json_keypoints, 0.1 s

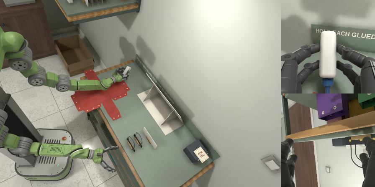R 644 -218 845, 93 -5 -37, 8 99 8, 126, tips 18 -74 147, 18 74 147, -18 74 147, -18 -74 147. L 696 515 898, 67 73 -12, 74 -68 0, 25, tips 18 20 146, 18 -21 146, -18 -20 145, -18 21 146. Base. Camera 621 -559 2108, 13 57 -81, 99 -2 15
{"right": {"points": [532.5, -211.9, 889.5, 637.6, -290.3, 839.2, 649.7, -145.2, 850.5], "thumb": [18.4, -73.9, 146.6], "index": [18.4, 73.7, 146.7], "middle": [-18.4, 73.7, 146.7], "ring": [-18.4, -73.7, 146.7]}, "left": {"points": [615.7, 427.1, 912.3, 712.7, 499.7, 897.6, 679.9, 529.9, 897.6], "thumb": [18.4, 20.0, 145.9], "index": [18.4, -20.6, 145.9], "middle": [-18.4, -19.8, 145.5], "ring": [-18.4, 20.7, 145.8]}, "base": [0.0, 0.0, 0.000]}

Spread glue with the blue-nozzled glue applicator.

{"right": {"points": [532.7, -211.9, 889.4, 637.8, -290.3, 838.9, 650.0, -145.2, 850.4], "thumb": [18.4, -73.8, 146.7], "index": [18.4, 73.6, 146.7], "middle": [-18.4, 73.6, 146.7], "ring": [-18.4, -73.6, 146.7]}, "left": {"points": [612.4, 434.9, 902.0, 700.4, 516.5, 887.2, 677.7, 535.6, 887.2], "thumb": [18.4, 7.2, 140.9], "index": [18.4, -1.8, 139.1], "middle": [-18.4, -1.9, 138.8], "ring": [-18.4, 2.3, 139.0]}, "base": [0.1, 0.0, 0.000]}
